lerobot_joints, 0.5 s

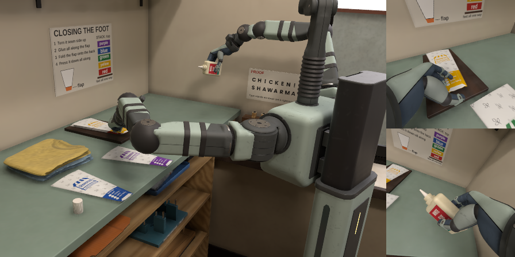R joints 158 19 23 85 13 -37 3, 582 -141 1035, -1 41 -91, 100 -1 -1, 23, tips 13 18 105, 18 54 106, 4 53 106, -10 53 103. L joints 94 59 94 88 44 6 -27, 644 259 834, 24 -63 -74, -93 -37 1, 29, tips 13 -11 104, 13 -68 106, 5 -37 62, -8 -34 56. Torso joints 532. Base. Camera -453 984 1331, 66 -66 -35, -69 -72 4
{"right_j1.pos": 158.4, "right_j2.pos": 19.3, "right_j3.pos": 22.7, "right_j4.pos": 85.3, "right_j5.pos": 12.6, "right_j6.pos": -37.3, "right_j7.pos": 3.2, "right_grip.pos": 29, "right_thumb_x.pos": 13.3, "right_thumb_y.pos": 17.9, "right_thumb_z.pos": 105.0, "right_index_x.pos": 18.0, "right_index_y.pos": 54.1, "right_index_z.pos": 105.8, "right_middle_x.pos": 4.0, "right_middle_y.pos": 53.3, "right_middle_z.pos": 105.5, "right_ring_x.pos": -10.4, "right_ring_y.pos": 52.8, "right_ring_z.pos": 102.8, "left_j1.pos": 93.5, "left_j2.pos": 58.7, "left_j3.pos": 93.7, "left_j4.pos": 87.7, "left_j5.pos": 43.9, "left_j6.pos": 6.1, "left_j7.pos": -26.7, "left_grip.pos": 36, "left_thumb_x.pos": 12.8, "left_thumb_y.pos": -10.6, "left_thumb_z.pos": 104.4, "left_index_x.pos": 13.0, "left_index_y.pos": -67.9, "left_index_z.pos": 105.6, "left_middle_x.pos": 5.3, "left_middle_y.pos": -36.9, "left_middle_z.pos": 62.4, "left_ring_x.pos": -8.4, "left_ring_y.pos": -33.9, "left_ring_z.pos": 55.6, "t1.pos": 531.8, "forward.pos": 0.0, "left.pos": 0.0, "turn_left.pos": 0.0}

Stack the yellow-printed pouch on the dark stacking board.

{"right_j1.pos": 158.4, "right_j2.pos": 19.2, "right_j3.pos": 22.7, "right_j4.pos": 85.2, "right_j5.pos": 12.6, "right_j6.pos": -37.4, "right_j7.pos": 3.2, "right_grip.pos": 10, "right_thumb_x.pos": 14.4, "right_thumb_y.pos": 33.0, "right_thumb_z.pos": 101.9, "right_index_x.pos": 17.2, "right_index_y.pos": 46.3, "right_index_z.pos": 103.3, "right_middle_x.pos": 3.7, "right_middle_y.pos": 48.4, "right_middle_z.pos": 103.6, "right_ring_x.pos": -10.2, "right_ring_y.pos": 51.5, "right_ring_z.pos": 102.5, "left_j1.pos": 100.5, "left_j2.pos": 57.4, "left_j3.pos": 94.4, "left_j4.pos": 85.3, "left_j5.pos": 50.3, "left_j6.pos": 3.4, "left_j7.pos": -25.4, "left_grip.pos": 55, "left_thumb_x.pos": 12.6, "left_thumb_y.pos": -0.6, "left_thumb_z.pos": 104.5, "left_index_x.pos": 12.9, "left_index_y.pos": -77.9, "left_index_z.pos": 105.1, "left_middle_x.pos": 5.3, "left_middle_y.pos": -36.9, "left_middle_z.pos": 62.4, "left_ring_x.pos": -8.4, "left_ring_y.pos": -33.9, "left_ring_z.pos": 55.9, "t1.pos": 531.8, "forward.pos": -0.1, "left.pos": 0.0, "turn_left.pos": 0.0}
